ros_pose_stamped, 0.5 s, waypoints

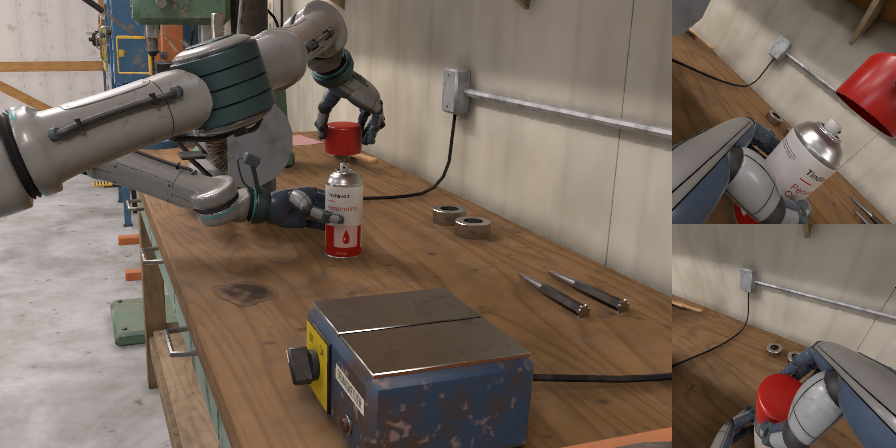R 727 36 1098, 9 49 -87, 98 -17 0, 56, tips 16 11 123, 21 82 123, 4 82 123, -12 77 120, -27 77 107. L 736 44 953, 51 -83 -21, -85 -52 0, 60, tips 16 -8 123, 21 -83 123, 4 -83 123, -13 -83 119, -27 -81 107. Camera -51 -987 1285, 58 77 -26, 80 -60 1
right_pose: {position: {x: 0.7267, y: 0.0362, z: 1.0983}, orientation: {x: -0.740, y: -0.622, z: -0.197, w: 0.165}}
right_gripper: {position: 0.0560}
right_thumb: {thumb_x: 0.0157, thumb_y: 0.0108, thumb_z: 0.1228}
right_index: {index_x: 0.0213, index_y: 0.0818, index_z: 0.1231}
right_middle: {middle_x: 0.0041, middle_y: 0.0819, middle_z: 0.1232}
right_ring: {ring_x: -0.0121, ring_y: 0.0768, ring_z: 0.1197}
right_little: {little_x: -0.0272, little_y: 0.0770, little_z: 0.1072}
left_pose: {position: {x: 0.7365, y: 0.0437, z: 0.9529}, orientation: {x: 0.680, y: -0.380, z: 0.547, w: 0.307}}
left_gripper: {position: 0.0597}
left_thumb: {thumb_x: 0.0157, thumb_y: -0.0080, thumb_z: 0.1229}
left_index: {index_x: 0.0211, index_y: -0.0827, index_z: 0.1231}
left_middle: {middle_x: 0.0041, middle_y: -0.0828, middle_z: 0.1229}
left_ring: {ring_x: -0.0128, ring_y: -0.0831, ring_z: 0.1192}
left_little: {little_x: -0.0275, little_y: -0.0806, little_z: 0.1067}

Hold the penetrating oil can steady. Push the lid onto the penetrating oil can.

right_pose: {position: {x: 0.7365, y: 0.0438, z: 1.0969}, orientation: {x: -0.730, y: -0.632, z: -0.198, w: 0.170}}
right_gripper: {position: 0.0415}
right_thumb: {thumb_x: 0.0156, thumb_y: 0.0251, thumb_z: 0.1204}
right_index: {index_x: 0.0211, index_y: 0.0739, index_z: 0.1231}
right_middle: {middle_x: 0.0044, middle_y: 0.0739, middle_z: 0.1219}
right_ring: {ring_x: -0.0121, ring_y: 0.0752, ring_z: 0.1196}
right_little: {little_x: -0.0273, little_y: 0.0769, little_z: 0.1072}
left_pose: {position: {x: 0.7365, y: 0.0436, z: 0.9528}, orientation: {x: 0.680, y: -0.380, z: 0.547, w: 0.308}}
left_gripper: {position: 0.0450}
left_thumb: {thumb_x: 0.0154, thumb_y: -0.0241, thumb_z: 0.1206}
left_index: {index_x: 0.0207, index_y: -0.0715, index_z: 0.1229}
left_middle: {middle_x: 0.0041, middle_y: -0.0765, middle_z: 0.1220}
left_ring: {ring_x: -0.0125, ring_y: -0.0811, ring_z: 0.1192}
left_little: {little_x: -0.0274, little_y: -0.0806, little_z: 0.1070}
